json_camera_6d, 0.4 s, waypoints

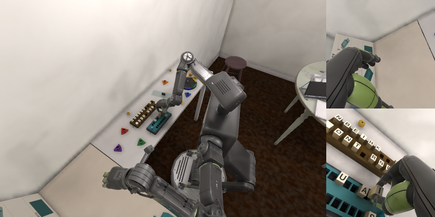R -19 25 1298, -4 62 79, -82 -47 32, 5, tips 15 34 124, 16 62 125, 7 45 63, -10 42 56, -22 41 51. L -156 288 681, 0 64 77, 94 25 -21, 96, tips 15 12 123, 21 -106 124, 4 -106 125, -13 -107 122, -28 -104 102. Base. Camera 1087, 0 -64 -77
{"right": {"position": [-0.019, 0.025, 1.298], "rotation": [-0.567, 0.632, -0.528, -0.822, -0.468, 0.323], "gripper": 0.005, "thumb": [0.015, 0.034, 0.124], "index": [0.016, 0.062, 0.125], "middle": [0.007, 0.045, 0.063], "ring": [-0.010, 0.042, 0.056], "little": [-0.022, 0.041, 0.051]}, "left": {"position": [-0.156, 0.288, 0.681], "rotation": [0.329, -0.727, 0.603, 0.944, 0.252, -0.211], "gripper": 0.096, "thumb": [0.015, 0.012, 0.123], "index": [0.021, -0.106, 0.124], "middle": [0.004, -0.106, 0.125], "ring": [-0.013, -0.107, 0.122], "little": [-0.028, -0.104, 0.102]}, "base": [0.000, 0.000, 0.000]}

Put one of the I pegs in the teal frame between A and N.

{"right": {"position": [-0.018, 0.031, 1.304], "rotation": [-0.567, 0.632, -0.528, -0.823, -0.468, 0.324], "gripper": 0.000, "thumb": [0.017, 0.049, 0.118], "index": [0.018, 0.046, 0.120], "middle": [0.007, 0.044, 0.064], "ring": [-0.010, 0.042, 0.056], "little": [-0.021, 0.040, 0.052]}, "left": {"position": [-0.156, 0.288, 0.681], "rotation": [0.329, -0.726, 0.604, 0.944, 0.252, -0.211], "gripper": 0.096, "thumb": [0.015, 0.012, 0.123], "index": [0.021, -0.106, 0.124], "middle": [0.004, -0.106, 0.125], "ring": [-0.013, -0.107, 0.122], "little": [-0.028, -0.104, 0.102]}, "base": [0.000, 0.000, 0.000]}
